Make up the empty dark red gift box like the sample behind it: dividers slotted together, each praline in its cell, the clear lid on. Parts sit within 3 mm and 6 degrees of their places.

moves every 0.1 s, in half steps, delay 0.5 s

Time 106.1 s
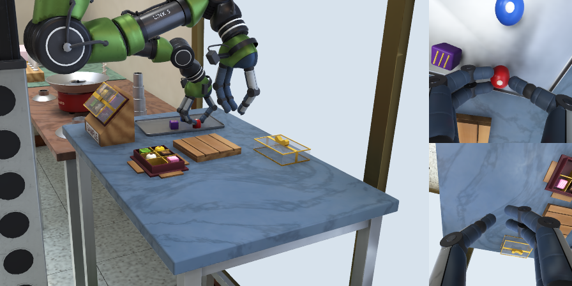C519 R511571513500600500425500567013t500485645i512514647m488514647e427534479 L487618626497600498583504556018t500519630i512483631m488484631e396538590

L492448467500502500500
L483442432
L471454394500504500500
L465470366500504500500
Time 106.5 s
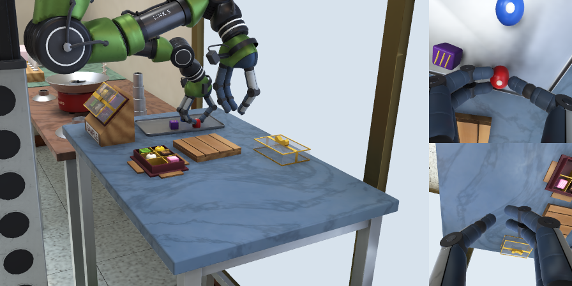C519 R511571513500600500425500567013t500485645i512514647m488514647e427534479 L487617626497600498583504556018t500518630i512483631m488483631e396538589

L460484351500506500500
L461492347500506500500
L460496345498506501500
L460498345498506501500
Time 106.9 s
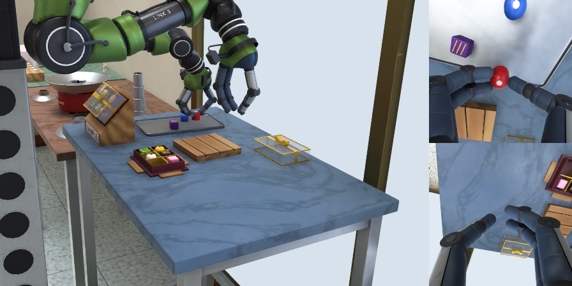C519 R511571513500600500425500567013t500485645i512514647m488514647e427534479 L486609622497600498583504556018t500518630i512483631m488483631e392537588

L462498344
L462500344498504501500
L461500342498504501500
L459502343498506501500
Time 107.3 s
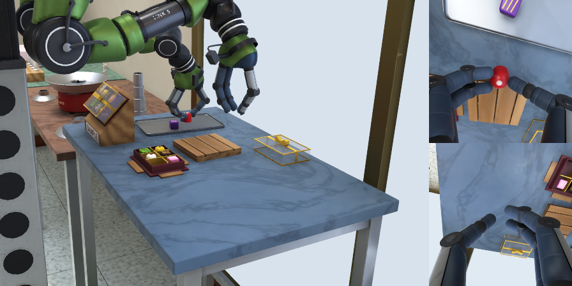C519 R511571513500600500425500567013t500485645i512514647m488514647e427534479 L480605598497600499585503553018t500518630i512482631m488483631e381537589

L462508351498506501500
L466516364
L473526393498504501500
L481530426
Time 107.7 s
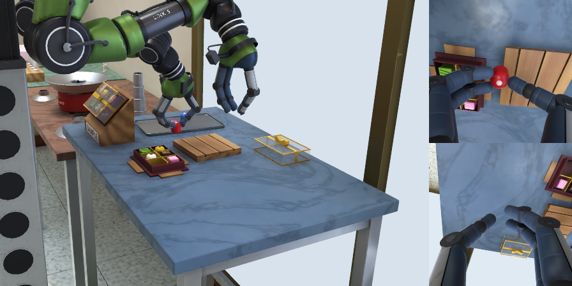C519 R511571513500600500425500567013t500485645i512514647m488514647e427534479 L474605573497600499586503551018t500518630i512482631m488483631e380536595

L488526462
L495514483
hold
L499500498498500501500
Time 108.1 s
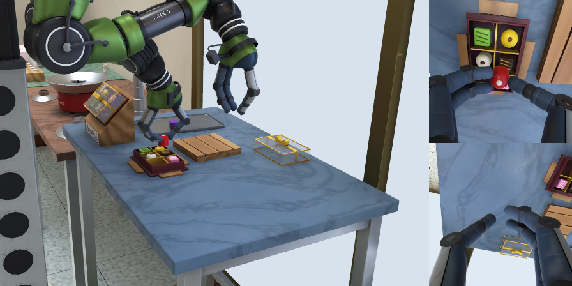C519 R511571513500600500425500567013t500485645i512514647m488514647e427534479 L467606548497600499588503548018t500518630i512482631m488483631e388537595

hold
hold
L500502500
L501506502
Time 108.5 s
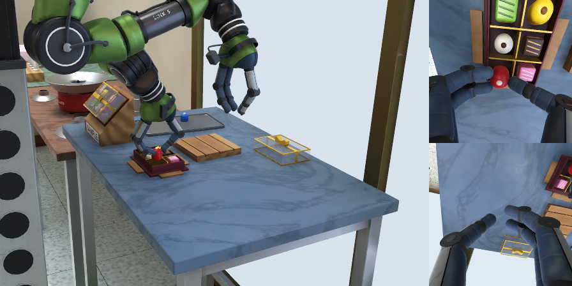C519 R511571512500600500425500567013t500485645i512514647m488514647e427534479 L465610539497600499588503547018t500518630i512482631m488483631e393537592

L499518503
L499528503
L498526501
hold
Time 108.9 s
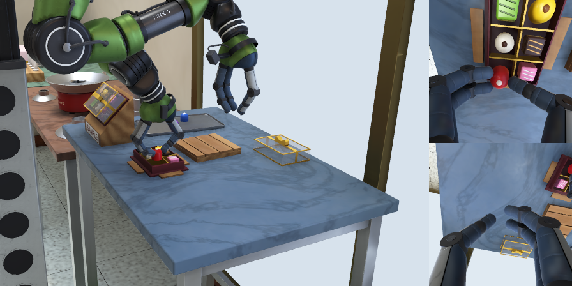C519 R511571513500600500425500567013t500485645i512514647m488514647e427534479 L465610538496600498588504547018t500518630i512483631m488483631e393537592

Lt500499500i500501500
Lt500501500i500499500m500499500
Lt500502500i500498500m500498500
hold
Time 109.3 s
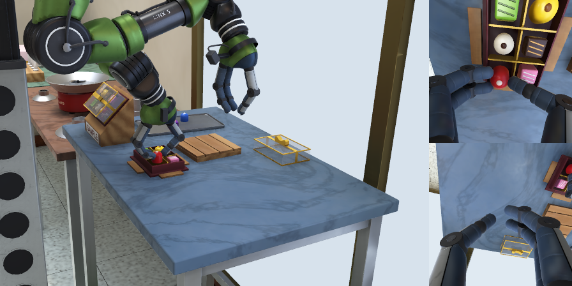C519 R511571513500600500425500567013t500485645i512514647m488514647e427534479 L465613539496600498588504547018t500518630i512482631m488483631e393537592

hold
Lt500501500
Lt500501500
hold
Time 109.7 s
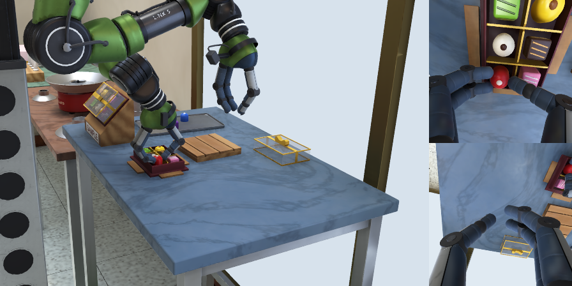C519 R511571513500600500425500567013t500485645i512514647m488514647e427534479 L465615538496600498588504547019t500518630i512482631m488483631e393537591

Lt500501500
hold
Lt500501500
hold
R506506513500492500500t500491500i500509500m500509500 L498496501
R519516534500480500500t500483500i500517500m500517500 L498490501
R537530566500462500500t500476500i500523500m500524500 L499474517500494500500
R555544594500444500500t500473500i500527500m500527500 L499452544500484500500
R567554613500432500500t500472500i500529500m500528500 L500436580502470499500t500499500
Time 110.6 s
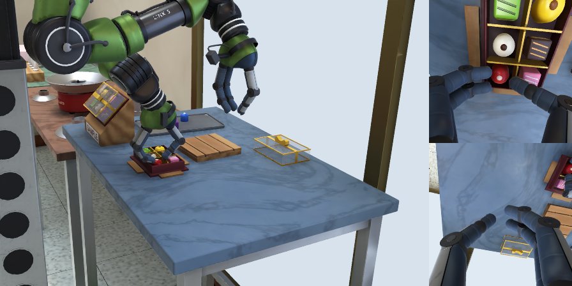C519 R511571513500600500425500567013t500485645i512514647m488514647e427534479 L465615538496600498588504547022t500520629i512481631m488481631e393537591

R572560624500426500500t500474500i500527500m500527500 L499434611502458499500
R573560628502424499500i500519499 L497440631501450497500i500500499
R573560628502424499500i500510499 L496446642503446497500
R573560628502424499500 L495450646504444499500
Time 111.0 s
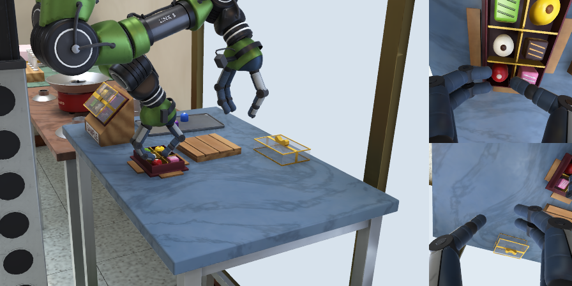C519 R515575519500600500417500556048t500466646i512531647m488532647e430535480 L465612540497600498587504549023t500521629i512481631m488481631e393537592

R573562626502424499500 L495450646504444499500
R571564620502426499500 L496454642504446499500
R566568611504432499500 L496456635506448498500
R554566592504444499500 L497462616506454498500
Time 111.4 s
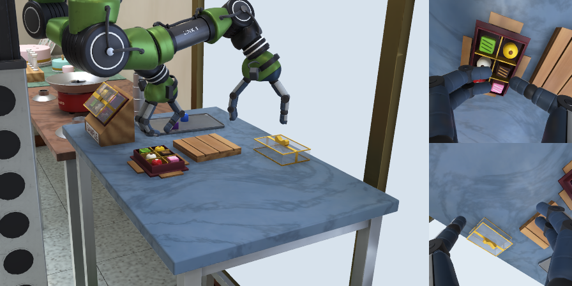C519 R528585539499600499401499517106t500438646i512561647m488561647e442537488 L465602558498600497573504568022t500520629i512481631m488481631e385537597

R539560563504460499500 L497470591504464499500
R521546535502476499500 L498480561504476499500
R509526514 L497488532
R501510504
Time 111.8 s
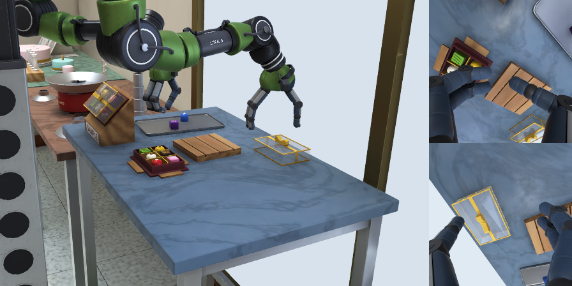C519 R540596560498600499404498474109t500436646i512563647m488562647e456537499 L465594582499600498548502588022t500520629i512481630m488481631e376535597

hold
hold
hold
R499514498
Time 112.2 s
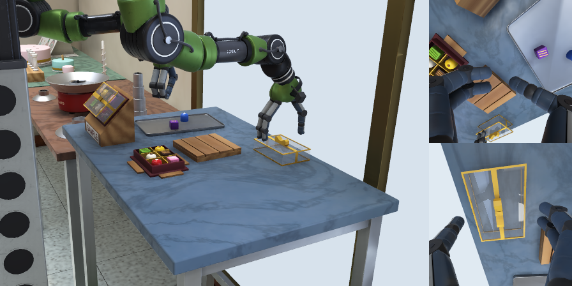C519 R546605571498600499412498453109t500436646i512563647m488563647e466534508 L465589597500600499530501595022t500520629i512481630m488481631e374535592

R499530498501500497500
R499542498
R497542499
R497528499500498500500
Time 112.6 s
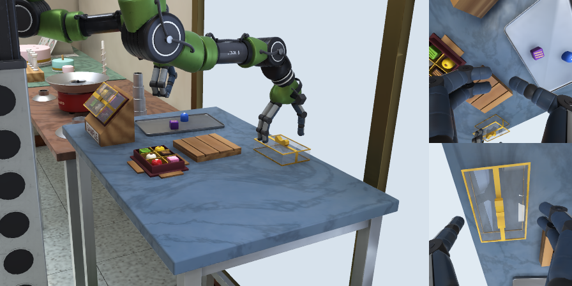C519 R547606571499600499412499452109t500436646i512563647m488563647e467534508 L465588598500600500529500596022t500520629i512481630m488481631e374535592

Rt500503500i500496500m500497500
Rt500511500i500488500m500489500
Ri500488500
Rt500511500i500489500m500489500
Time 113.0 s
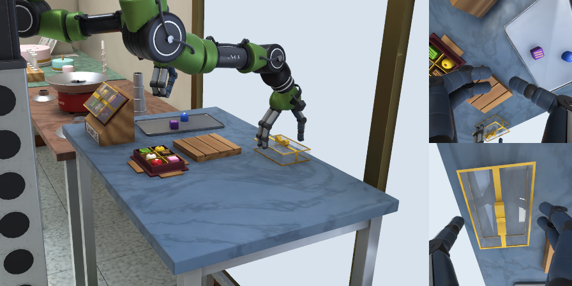C519 R547611571499600500412499452109t500436646i512563647m488563647e467534509 L465589598500600500529500596022t500520629i512481630m488481631e374535592

Rt500501500i500499500m500501500
Rt500502500i500498500m500500501
R497496499i500498501
R497484499t500505500i500495500m500496500
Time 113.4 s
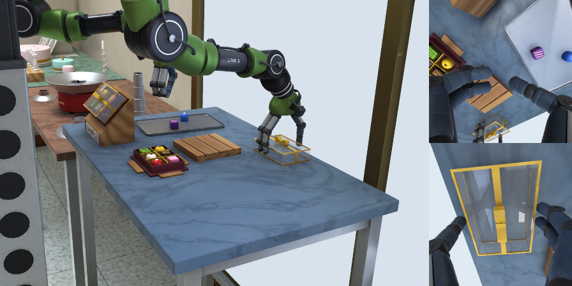C519 R547614571499600500413499451097t500442646i512556647m488557647e468534509 L465589598500600500529500596022t500520629i512481630m488481631e374535592

R493470498
R470452492i500494500
R438444484
R402450474
R374464466
R358478463500502500500
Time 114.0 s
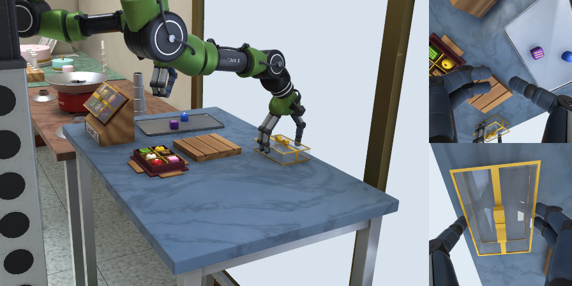C519 R547613571499600500413499451092t500445646i512554647m488554647e468534509 L465589598500600500529500596022t500520629i512481630m488481631e374535592

R353486460
R353492460
R353494460
R353494460
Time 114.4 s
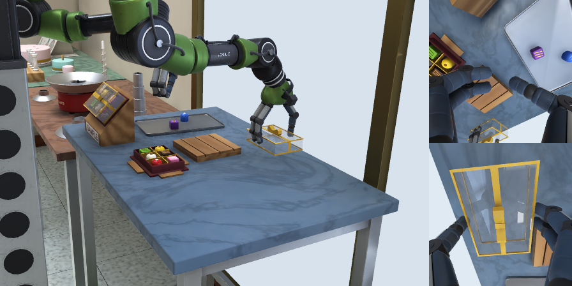C519 R539605569500600500413500451091t500445645i512553646m488553647e460536503 L465589598500600500529500596022t500520629i512481630m488481631e374535592

R353492460
R353494460
R356496461501502502500
R363502463
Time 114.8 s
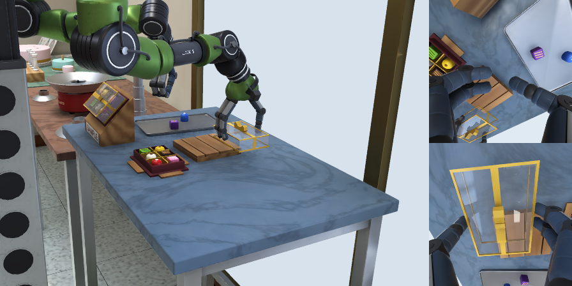C519 R514602563500600500412500452091t500445645i512553646m488553647e445537488 L465588598500600500529500596022t500520629i512481630m488481631e374535592

R377510467
R406522475
R436528482
R465524490
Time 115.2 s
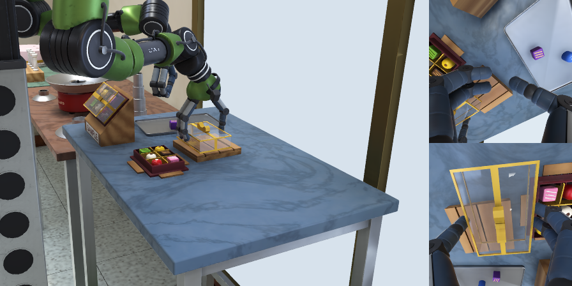C519 R490601557500600500412500452091t500445645i512553646m488553647e438535471 L465589598500600500529500596022t500520629i512481630m488481631e374535592

hold
hold
hold
R498500501
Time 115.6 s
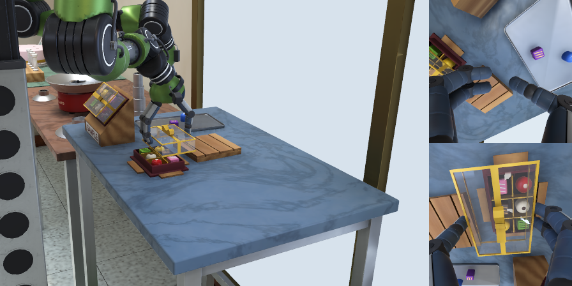C519 R469602551500600500412500453091t500445645i512553646m488553647e444531459 L465588598500600500529500596022t500520629i512481630m488481631e374535592

hold
R498500501
R496502501
R496508501
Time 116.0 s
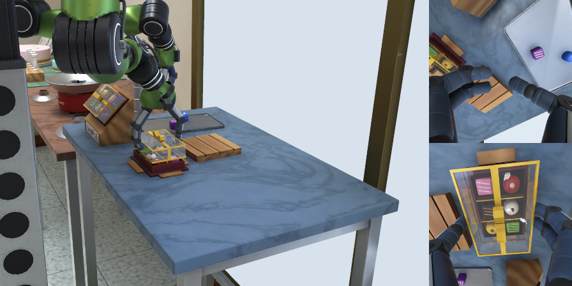C519 R465605550500600500412500453091t500445645i512553646m488553647e447531458 L465588598500600500529500596022t500520629i512481630m488481631e374535592

R498516501
R498522501
R500526500
R497528499
R497528499
R497522499
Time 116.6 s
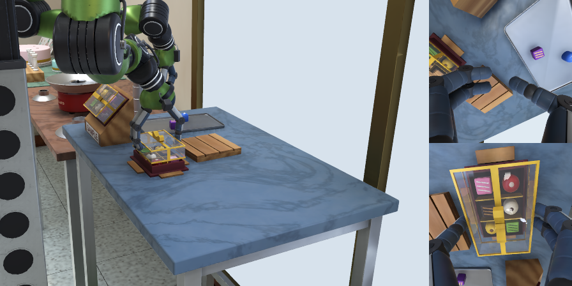C519 R464606550499600500412499453091t500445645i512553646m488553647e447531458 L465588598500600500529500596022t500520629i512481630m488481631e374535592

R500514500
hold
hold
hold
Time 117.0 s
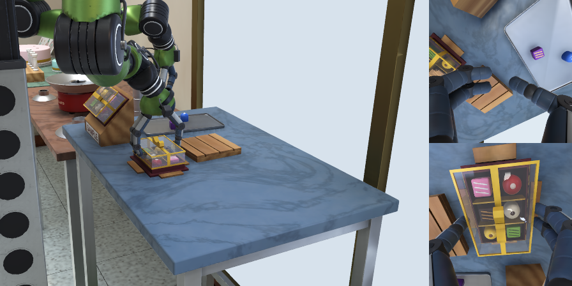C519 R464610550499600500412499453091t500445645i512553646m488553647e447531459 L465588598500600500529500596022t500520629i512481630m488481631e374535592

Rt500502500i500498500m500499500
Rt500501500i500500501m500500501
Rt500498500i500502500m500502500
Rt500497500i500503500m500503500
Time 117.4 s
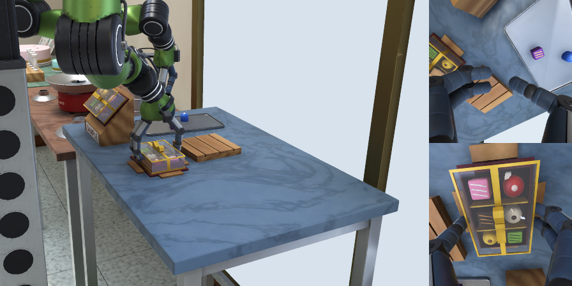C519 R464613550499600500412499453091t500445645i512553646m488553647e447532460 L465588598500600500529500596022t500520629i512481630m488481631e374535592

Rt500496500i500504500m500504500
Rt500495500i500506500m500505500
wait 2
Ri500501500
hold
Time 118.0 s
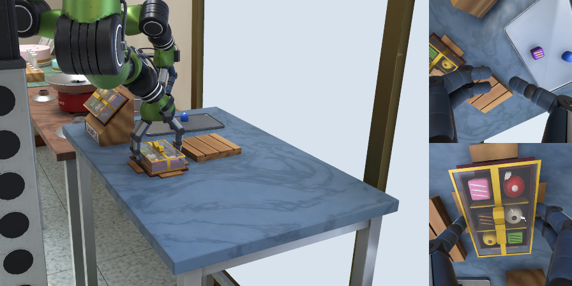C519 R464613550499600500412499453095t500443645i512555646m488555647e447532460 L465589598500600500529500596022t500520629i512481630m488481631e374535592

R498494501
R498486501
R497472499
R499458498
R496438489
R491420471
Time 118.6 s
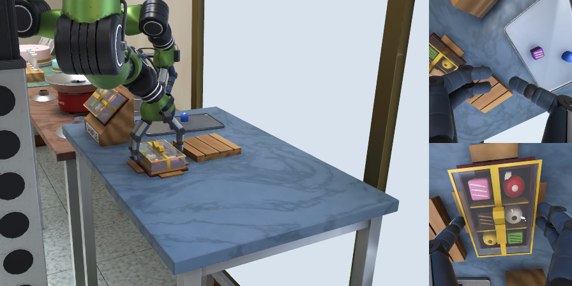C519 R464613550499600500412499453104t500439645i512560646m488560647e447532460 L465588598500600500529500596022t500520629i512481630m488481631e374535592

R484408450
R480404435
R479414433
R482432443
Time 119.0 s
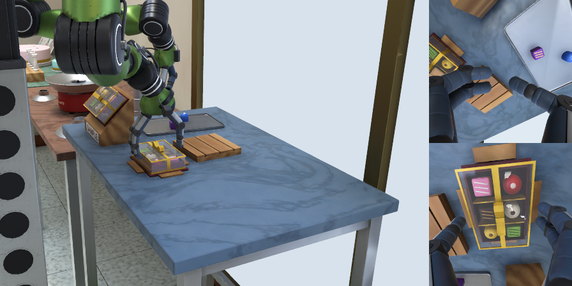C519 R464608550499600500412500453104t500439645i512560646m488560647e447531459 L465588598500600500529500596022t500520629i512481630m488481631e374535592

R488456462
R494476481
hold
hold
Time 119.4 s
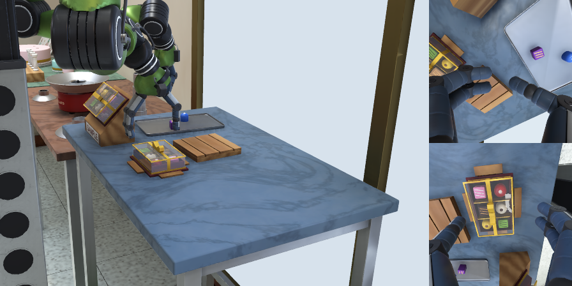C519 R462593542499600500412500453104t500439645i512560646m488560647e449527450 L465588598500600500529500596022t500520629i512481630m488481631e374535592

hold
R497500499
hold
hold
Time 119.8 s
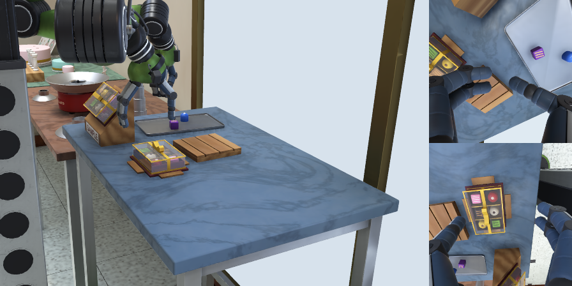C519 R460586536499600500412500453104t500439645i512560646m488560647e452523442 L465588598500600500529500596022t500520629i512481630m488481631e374535592

hold
hold
hold
R499500503
hold
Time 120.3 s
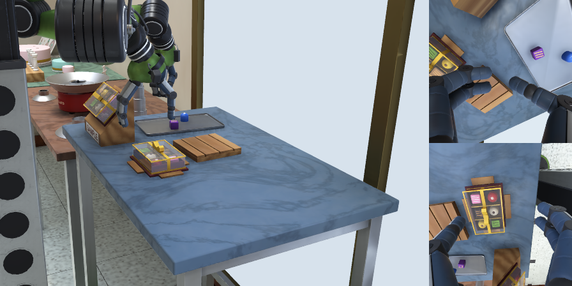C519 R460586536499600500412499453104t500439645i512560646m488560647e452523442 L465588598500600500529500596022t500520629i512481630m488481631e374535592

hold
hold
hold
hold
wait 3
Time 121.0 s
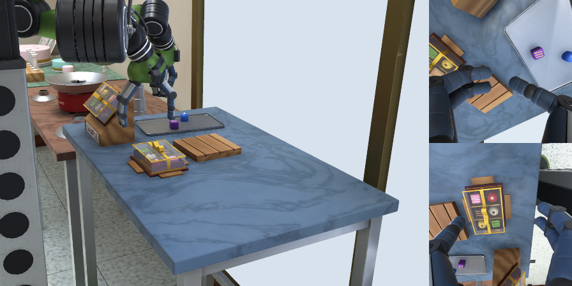C519 R460586536499600500412499453104t500439645i512560646m488560647e452523442 L465588598500600500529500596022t500520629i512481630m488481631e374535592

hold
hold
hold
hold
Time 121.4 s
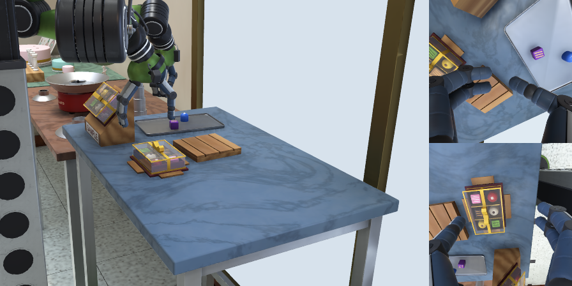C519 R460586536499600500412499453104t500439645i512560646m488560647e452523442 L465588598500600500529500596022t500520629i512481630m488481631e374535592

hold
hold
hold
hold
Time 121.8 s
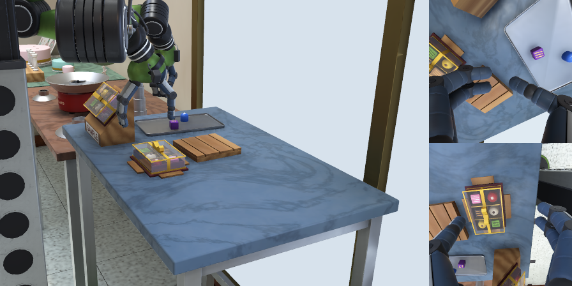C519 R460586536499600500412499453104t500439645i512560646m488560647e452523442 L465588598500600500529500596022t500520629i512481630m488481631e374535592

done
